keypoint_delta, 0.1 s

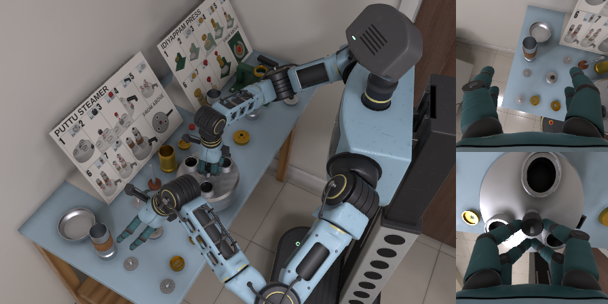R -47 1140 827, 1 100 1, 35 -1 94, 25, tips 18 -20 130, 19 21 131, -19 4 131, -19 -6 131. L -224 1011 577, -55 82 17, 30 0 95, 112, tips 19 66 131, 19 -66 131, -19 -66 131, -19 66 131. Base. Camera 2022, 0 79 62, 100 0 0

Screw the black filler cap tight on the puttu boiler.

R501500500497499496501499504t500497500i500503500m500503500r500497500 L500500500t500500500i500500500m500500500r500500500 B500500500
